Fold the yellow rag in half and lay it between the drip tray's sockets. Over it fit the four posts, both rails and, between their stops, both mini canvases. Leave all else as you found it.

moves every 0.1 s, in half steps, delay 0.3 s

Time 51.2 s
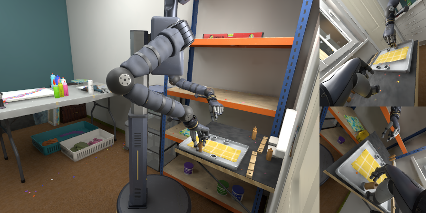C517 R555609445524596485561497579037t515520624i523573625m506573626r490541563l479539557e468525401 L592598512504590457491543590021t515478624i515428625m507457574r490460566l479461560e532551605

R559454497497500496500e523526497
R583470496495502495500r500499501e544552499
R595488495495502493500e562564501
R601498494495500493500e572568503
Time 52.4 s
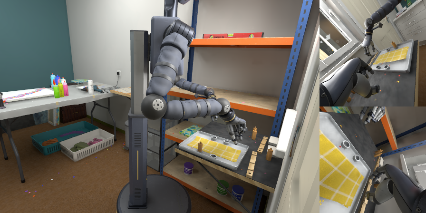C517 R602598443534591477561497579038t515520624i523573625m506573626r490540566l479539559e498548403 L592598512504590457491543590021t515478624i515428625m507457574r490460566l479461560e532551605

R593500495495500493500
R571506494497500494500
R545512493498500496500
R519510496
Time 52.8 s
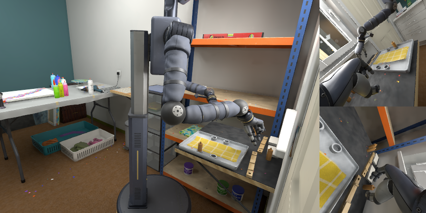C517 R624598442539588473561497579038t515520624i523573625m506573626r490540566l479539559e516554407 L592598512504590457491543590021t515478624i515428625m507457574r490460566l479461560e532551605

R504504498
hold
hold
hold
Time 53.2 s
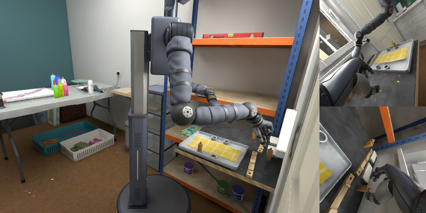C517 R633600441541587472561497579038t515520624i523573625m506573626r490540566l479539559e526555409 L592598512504590457491543590021t515478624i515428625m507457574r490460566l479461560e532551605

R507512495
R513526490
R516534488
R516536488
R515532490
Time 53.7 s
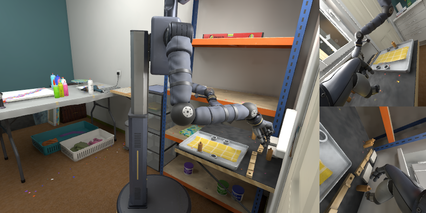C517 R634601441541587472561497579038t515520624i523573625m506573626r490540566l479539559e526555409 L592598512504590457491543590021t515478624i515428625m507457574r490460566l479461560e532551605

R513526492
R509516495
hold
hold
